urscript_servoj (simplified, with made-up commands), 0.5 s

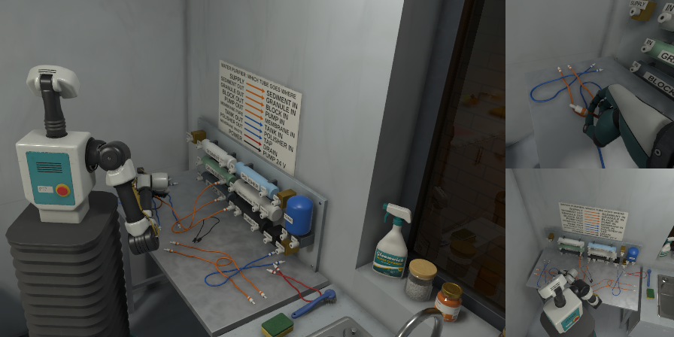R joints -15 17 130 21 -66 37, 390 -219 903, 15 45 -88, 96 -27 3, 0, tips 18 40 106, 20 56 108, 7 45 63, -10 43 56, -22 42 51. Torso joints 397. Base. Camera -1438 -646 1970, 90 -2 -44, 0 -100 5
servoj([-0.2572, 0.3042, 2.2709, 0.3686, -1.1589, 0.6481])
rq_move(255)
set_thumb([0.018, 0.040, 0.106])
set_index([0.020, 0.056, 0.108])
set_middle([0.007, 0.045, 0.063])
set_ring([-0.010, 0.043, 0.056])
set_little([-0.022, 0.042, 0.051])
set_torso([0.397])
set_base([0.000, 0.000, 0.0000])

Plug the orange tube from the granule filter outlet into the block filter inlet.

servoj([-0.1030, 0.2253, 2.2327, 0.1732, -1.3124, 1.2511])
rq_move(254)
set_thumb([0.019, 0.050, 0.100])
set_index([0.021, 0.047, 0.103])
set_little([-0.021, 0.041, 0.052])
set_base([0.000, 0.000, 0.0001])
